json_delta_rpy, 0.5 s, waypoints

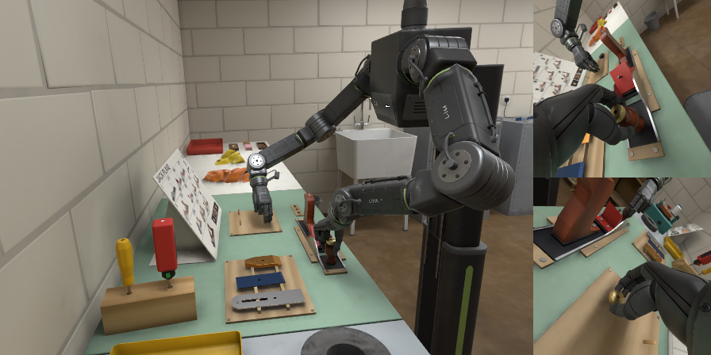R 469 -150 881, 0 0 -100, -24 97 0, 19, tips 13 23 105, 20 55 105, 5 54 106, -9 35 47, -18 35 43. L 282 129 901, 1 -1 -100, -45 89 -1, 26, tips 13 -22 104, 20 -63 105, 4 -60 105, -8 -36 47, -18 -35 43. Base. Camera 420 1017 1357, 4 -96 -27, -100 -3 -3

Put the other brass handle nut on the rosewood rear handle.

{"right": {"position": {"x": -40.3, "y": 8.9, "z": 100.0}, "rotation": {"roll": -0.3, "pitch": 0.3, "yaw": 5.6}, "grip": 0.05, "thumb": {"thumb_x": 1.0, "thumb_y": 13.5, "thumb_z": -4.0}, "index": {"index_x": -0.9, "index_y": -6.3, "index_z": -1.8}, "middle": {"middle_x": 0.0, "middle_y": -4.9, "middle_z": -2.2}, "ring": {"ring_x": -0.1, "ring_y": 0.2, "ring_z": -0.3}, "little": {"little_x": 0.3, "little_y": 0.0, "little_z": 0.0}}, "left": {"position": {"x": -1.9, "y": -4.1, "z": -2.0}, "rotation": {"roll": 0.2, "pitch": 0.1, "yaw": 0.2}, "grip": 0.39, "thumb": {"thumb_x": 0.5, "thumb_y": 3.0, "thumb_z": 0.0}, "index": {"index_x": 0.1, "index_y": -4.0, "index_z": 0.1}, "middle": {"middle_x": -0.4, "middle_y": -3.2, "middle_z": 0.1}, "ring": {"ring_x": -0.4, "ring_y": 0.5, "ring_z": 0.2}, "little": {"little_x": 0.3, "little_y": 0.0, "little_z": 0.1}}}
